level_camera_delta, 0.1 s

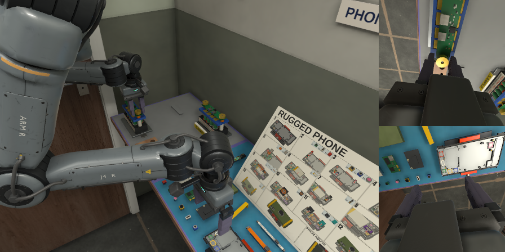R 46 571 389, 0 100 0, 51 0 -86, 94. L -220 581 879, 0 100 1, 88 0 48, 32. Base. Camera 1497, -1 60 80, 100 2 0

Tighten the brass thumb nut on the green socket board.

R500500500 L500500500500452500482 B500500500
